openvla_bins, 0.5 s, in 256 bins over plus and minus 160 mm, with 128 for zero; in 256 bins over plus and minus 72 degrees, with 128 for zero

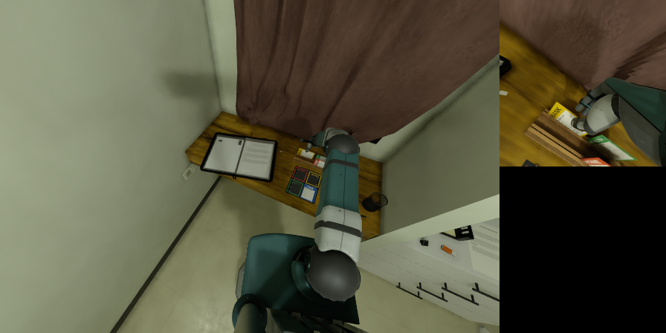R 382 -114 1099, -12 55 83, 45 -71 54, 15, tips 15 32 124, 21 61 126, 4 62 126. Base. Camera 1734, 0 -57 -82

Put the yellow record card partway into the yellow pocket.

128 136 139 128 128 128 22 128 132 128 128 124 128 128 123 128 128 128 128
